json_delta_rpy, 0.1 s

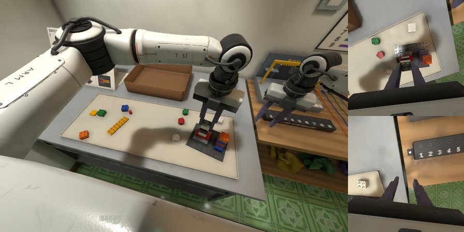R 549 -287 67, 0 0 -100, -29 -96 0, 48. L 433 -35 120, 0 0 -100, -23 -97 0, 30. Base. Head 14 52. Camera 143 19 502, 60 15 -78, 25 -97 0

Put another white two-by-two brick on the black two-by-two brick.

{"left": {"position": {"x": -0.1, "y": -0.2, "z": -2.0}, "grip": 0.00}}
